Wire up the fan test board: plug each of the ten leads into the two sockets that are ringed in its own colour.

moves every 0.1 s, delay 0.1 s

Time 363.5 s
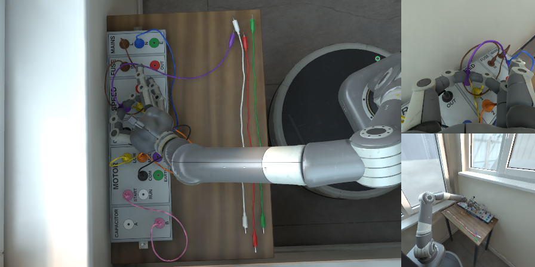C583 R447822306436552557563493577004t500484659i530601674m500512661r470594677e581745267

R500508501t500517489m500475483e499507490
R500507499t500518488m500473481e499506492
R500505500t500520486m500470478
hold
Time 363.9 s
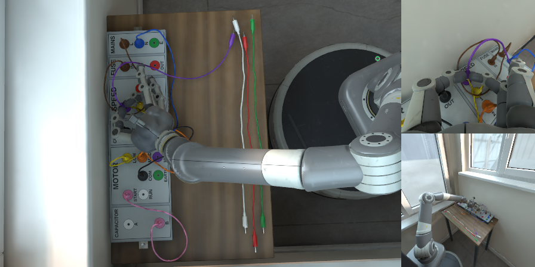C583 R447825307436552557563493577003t500485659i530601674m500512661r470595677e581748264

hold
hold
R500496499
R501492499e504500497
R501498498e503504492
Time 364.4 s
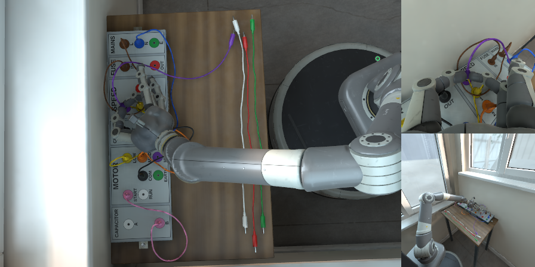C583 R447824307436552557563493577003t500485659i530601674m500512661r470595677e581747264

R500506497501500500500t500519487m500471479e500507489
R500509498t500516490i500506497m500476484r500499500e499508489
R500507499t500518488m500473481e499507491
R500505500t500519487m500471479e500505493
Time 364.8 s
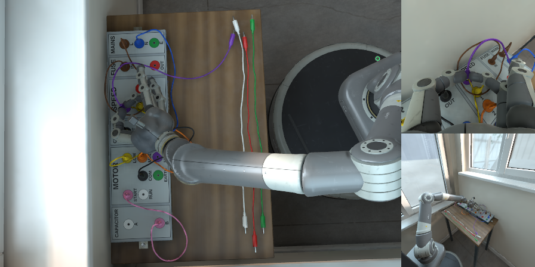C583 R447825306437552557563493577003t500485659i530602674m500512661r470595677e582749260

R501503503t500520486i500501499m500469477e501504494
R501502506i500498501e501504495
R501502508i500497502e500504495
R501502509i500497502e500503496
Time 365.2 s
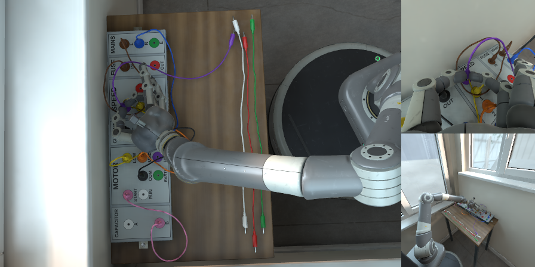C583 R447826307436552557563493577003t500485659i530605672m500512661r470594677e582751259

R501501506e500503496
R500500501i500499500e501504494
R500500496e501505493
R499500494e502505493
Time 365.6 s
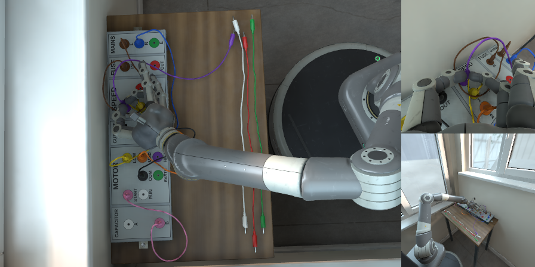C583 R448826308437552557564493577003t500485660i530602673m500511661r470594677e582753256

R499500492i500497501e502505493
hold
Ri500496502
Ri500495502
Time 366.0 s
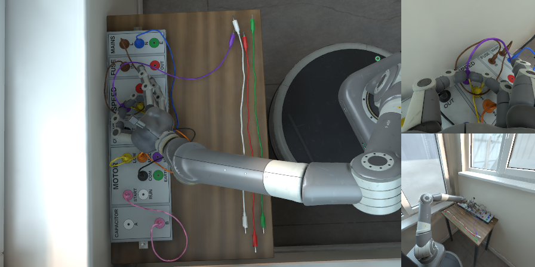C583 R447826307437552557563493577003t500485660i530600674m500511661r470594677e582754255

hold
R500500498
R500499498
R500499497500500501500e502503495
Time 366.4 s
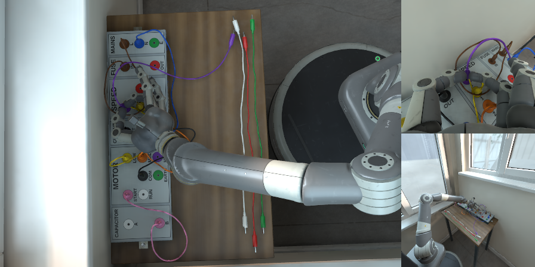C583 R447826306436552557563493577003t500485660i530595676m500511661r470594677e582754255

Re502505493
R500501498
R501503499e500505494
R501503499e500506492
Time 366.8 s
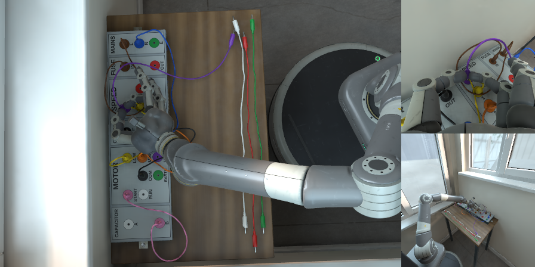C583 R447826306436552557563493577003t500485660i530595676m500511661r470594677e583755253

R501504499e500507493
R501505499e500507493
R501504499501500499500e500507493
R501504500502500498500e499507493
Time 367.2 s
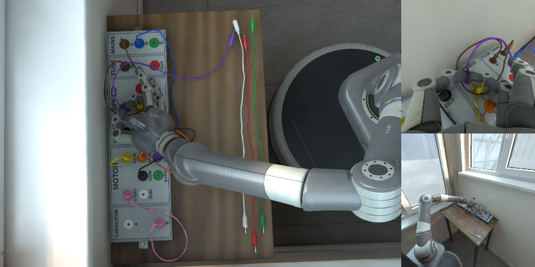C583 R447827306436552557563493577003t500485660i530595676m500511661r470594677e583757251

R502505501503501498500e499508493
R503506501503501498500e499509492
R502507501e499508493
R502507501502501499500e499506495
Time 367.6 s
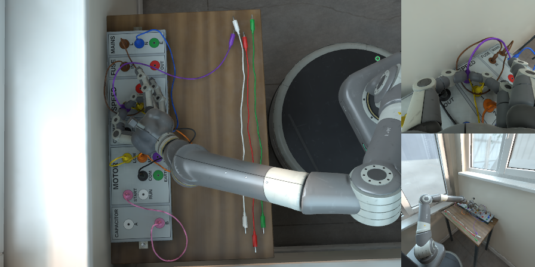C583 R447827306437552558563489577003t500485659i530595676m500512662r470594677e583759249

hold
hold
hold
hold
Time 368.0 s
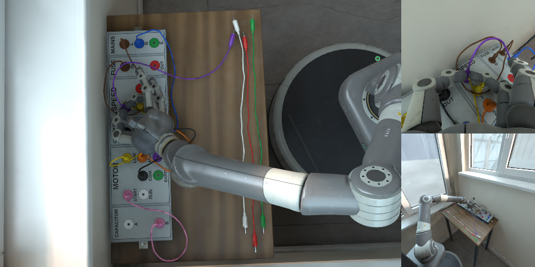C583 R448827306438552559563489577003t500485659i530595676m500512662r470594677e582759249

R502505502501500499500
R503504503500500498500
R503504503
R503504503500501498500
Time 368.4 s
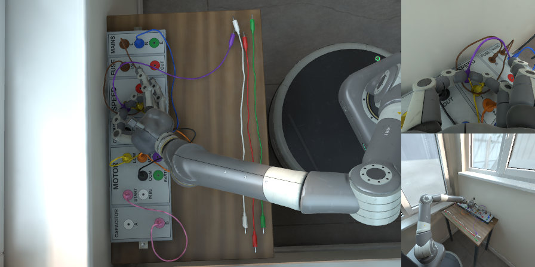C583 R448828306438553558563489577003t500485659i530595676m500512662r470594677e582758250

R503505503
R502505504501500499500
hold
hold
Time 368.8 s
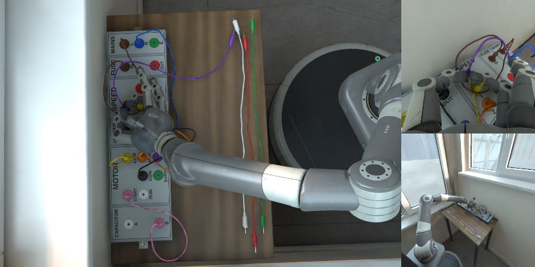C583 R448828306439555558563488577003t500485659i530595676m500512662r470594677e582757251

R502503502
R501502501r500501499
R501501501t500515490i500507497m500476482r500508496
Rt500504496i500517491m500492492r500517491
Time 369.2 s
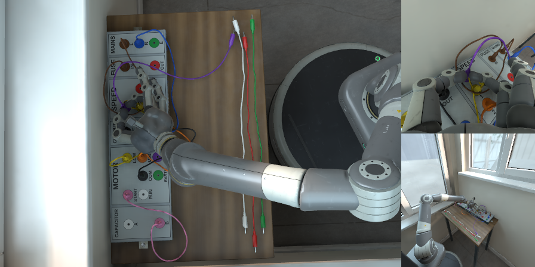C583 R448828306440555558563488577003t500485659i530595676m500512662r470594676e582757251

Rt500497499i500526484m500503497r500526483
Rt500496499i500522485m500505498r500522485
Rt500496500i500512490m500506499
Rt500497500i500506494m500505500r500507494
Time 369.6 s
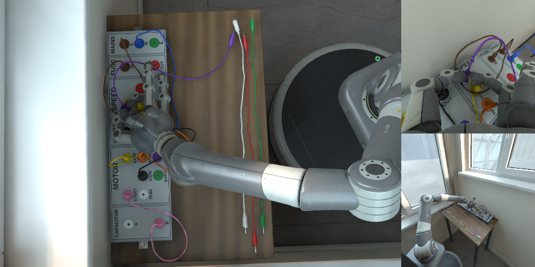C583 R448828307440555558563488577009t500482658i530621661m500515660r470620661e582757251

Rt500498500i500503497r500503497
Rm500502500
R499500502498501495500t500499500
R497498504495503490500
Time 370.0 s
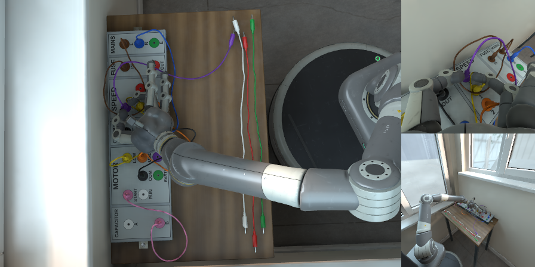C583 R448828307441556558563488577014t500480658i530625657m500518660r470624657e582757251

R495496506493504488500
R496495504493503488500m500499500
R497497502495502492500m500498500
R499499501t500501500
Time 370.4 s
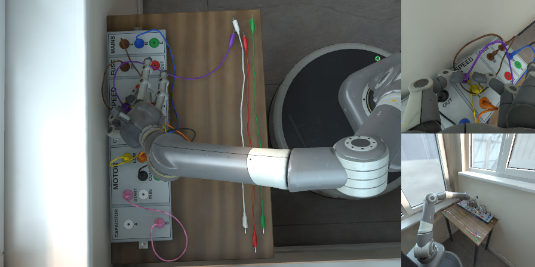C583 R447827308454570555565484575015t500480658i530625657m500518660r470624657e574753263

hold
hold
hold
hold
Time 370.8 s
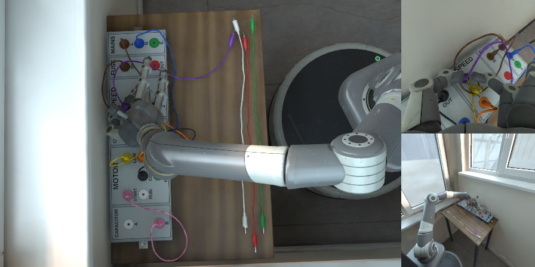C583 R447827308455571554565484575013t500481657i530625657m500517660r470624657e573752264

Rt500503500m500497500
Rt500504500m500496500
Rt500504500m500495500
R500500501t500504500m500495500
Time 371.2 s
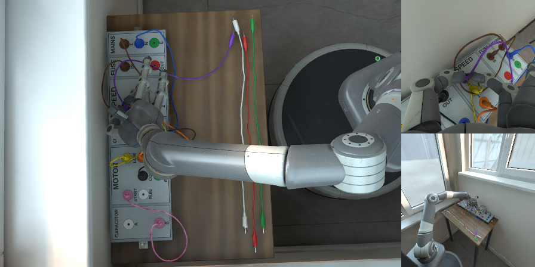C583 R447827308455571554565484575008t500483658i530625657m500514660r470624657e573752265

Rt500499500m500500501
R500500501t500507496i500497503m500488494r500498502
Rt500516490i500493506m500476483r500496504
Rt500522485i500493506m500467474r500493506
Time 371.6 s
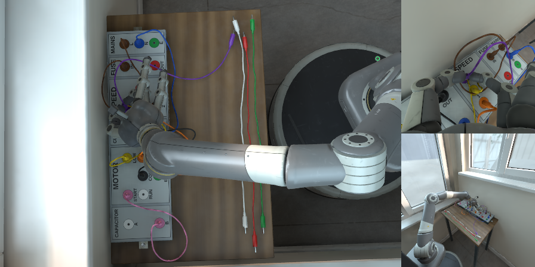C583 R447827308455571554565484575005t500483658i530622659m500512660r470623658e573752265

Rt500523485i500492506r500492506
Ri500492506r500492506
Ri500492506m500467474r500492506
R500502502t500524484i500492505r500492505
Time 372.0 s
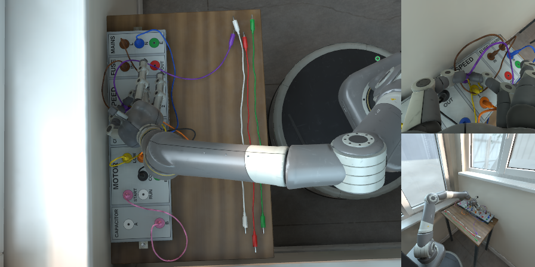C583 R446827308455571554565485575004t500484659i530613667m500512660r470614665e573752265

R500503502i500492505r500492505
R500504501i500492505m500466473r500492505
R500504502i500492505r500492505
R500505502t500524483i500492504r500492505
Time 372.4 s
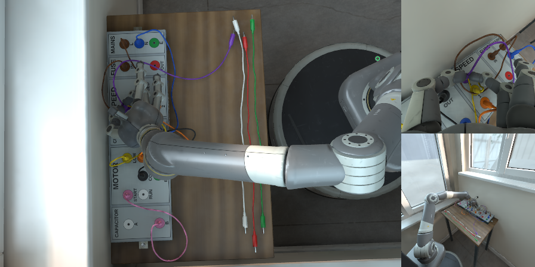C583 R446827308455571554565485575004t500484659i530603672m500512661r470604671e573753264

R500506502i500495502r500491504
R501506502i500497501r500493503
R501507502i500496502r500495502
hold
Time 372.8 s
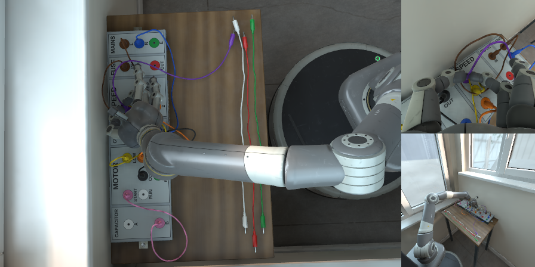C583 R446828308454571554565485575004t500484659i530597675m500512661r470596676e573753264

hold
hold
hold
hold
hold
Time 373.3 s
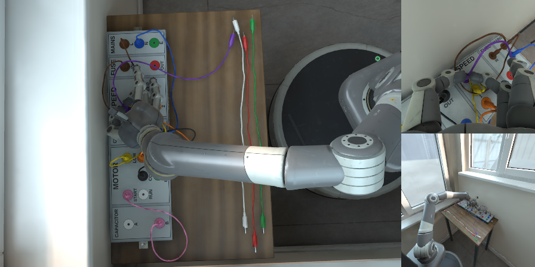C583 R446828308455571554565485575004t500485659i530594677m500512661r470595676e573753264

hold
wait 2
R500505503
R500506503
R500508503
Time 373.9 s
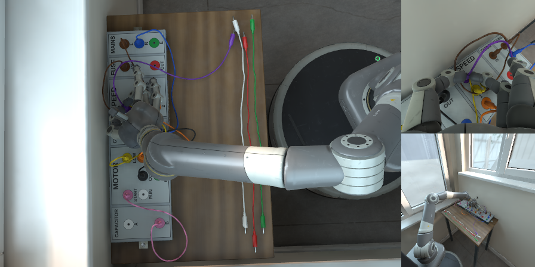C583 R446829308455571554565485575004t500485659i530594677m500512661r470595676e573753264

R500510503
R500512503
R500514503
hold
hold
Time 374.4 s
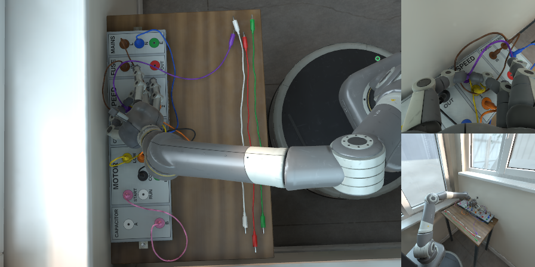C583 R446829308454571554565485575004t500485658i530594677m500512661r470595676e572753264

R500515503
R500516503
R500518503
R500519503
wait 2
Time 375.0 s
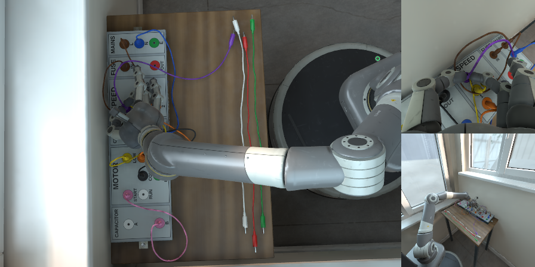C583 R446829308454571553565485575004t500485658i530594677m500513660r470595676e572754264

R500518503
R500519503
R500520503
R500522503
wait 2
R500516503
R501510503
R501504503501500499500
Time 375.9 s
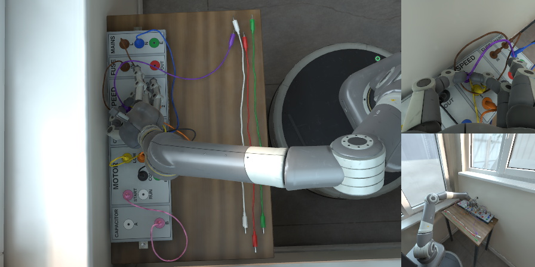C583 R446829308454571553565485575005t500485658i530594677m500513660r470595676e572753264

R501500503t500523485i500500499m500465474
R501499503t500515489i500508496m500475482r500508497
Rt500501496i500517491m500496494r500520489
Rt500489500i500523487m500512499r500522487
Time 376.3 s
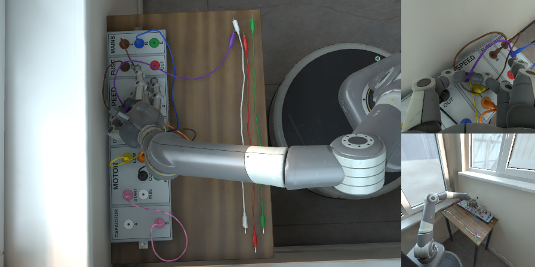C583 R447829308454571553564485575004t500484659i530598675m500512661r470599674e573753264

Rt500488499i500519487m500515500r500518488
Rt500487500i500513490m500517502r500514489
Rt500490500m500508501
Rt500496500i500504497m500502500
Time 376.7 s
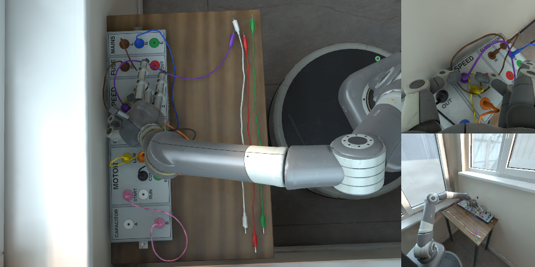C583 R447829309455571554564484575030t500473658i530618663m500526660r470622659e573753264

Rt500500501i500505496m500499500
Rt500502500i500505496
R500500500i500504496
R500498500
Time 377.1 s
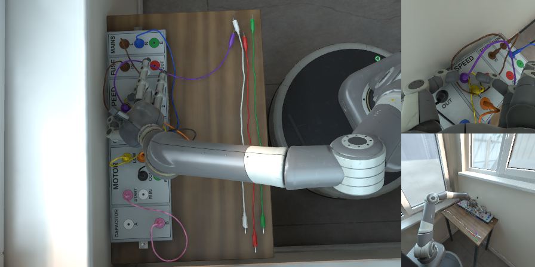C583 R447829308455571554564484575031t500471658i530623659m500526660r470623659e573753264

R500496500
hold
hold
hold
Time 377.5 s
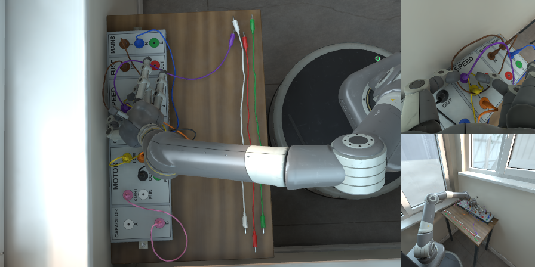C583 R447828308455571554564484575030t500472657i530624657m500526660r470623659e573753264

R500501500t500508500m500495500
R499502500t500504500
R499502500t500504500
Rt500502500m500495500
Rt500502500m500495500
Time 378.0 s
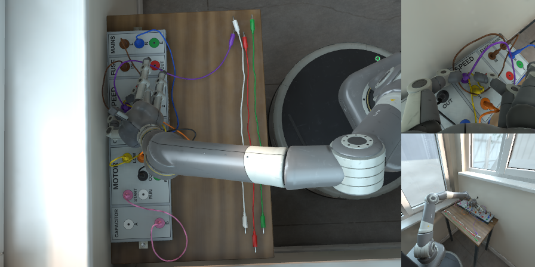C583 R446828308455571554564484575021t500476658i530624657m500521660r470623659e573753264

Rt500503500
Rt500504500m500495500
Rt500504500m500495500
Rt500504500m500495500
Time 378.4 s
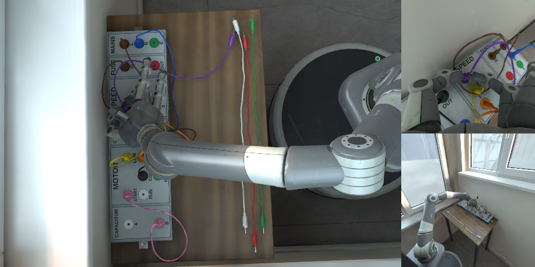C583 R446828308455571554564484575014t500479658i530624657m500516660r470623659e573753264

Rt500504500m500495500
Rt500504500m500495500
Rt500504500m500495500
Rt500499499m500495500
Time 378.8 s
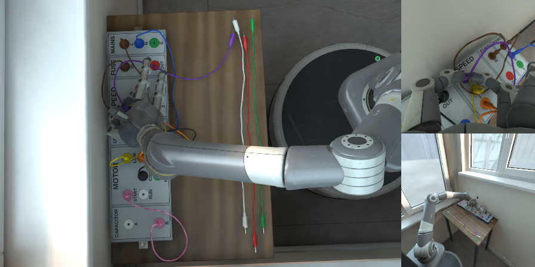C583 R446828308455571554564484575005t500483659i530624657m500511661r470623659e573753264

Rt500508495i500497503m500487493r500500499
Rt500517489i500493506m500475482r500497502
R500501500t500524484i500493506m500467473r500493505
Ri500492506r500493505
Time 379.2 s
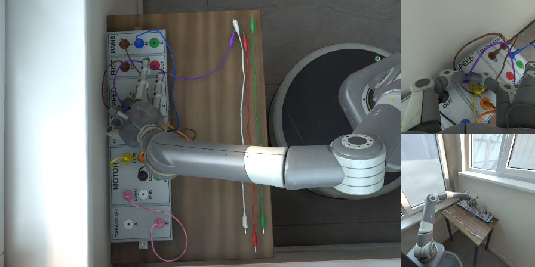C583 R446828308455571554564484575004t500482659i530620661m500510661r470617663e573753264

Rt500524484i500492506r500495503
R500500501i500492506m500466472r500498501
R500499501t500524483i500492505r500501500
R500498501i500492505m500465471
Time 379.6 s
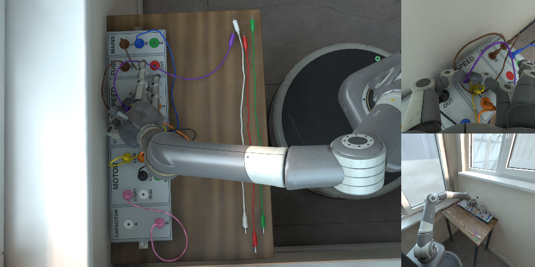C583 R446828308455571554564485575004t500483659i530610668m500510661r470605672e573753264

R500497501i500492505r500503498
Rt500525483i500492505r500500499
R500496501i500492504r500498501
Ri500495502r500497502
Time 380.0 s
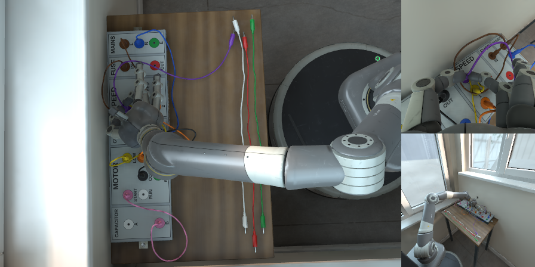C583 R446828308455571554564484575003t500483660i530602673m500510662r470607671e573753264

Rt500525482i500497501m500464470r500494503
Ri500496501r500495503
hold
Rt500526481m500464469r500497501
R500496502
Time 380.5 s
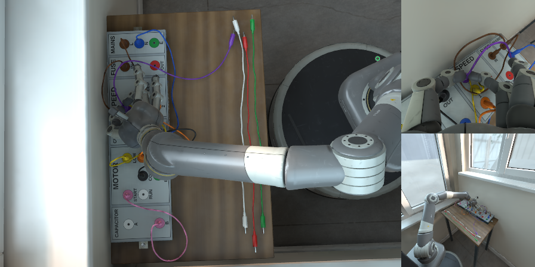C583 R446828308455571554564484575003t500483660i530594676m500510663r470601674e573753264

R499495502
R499494502r500497501
R499493502r500496502
hold
hold
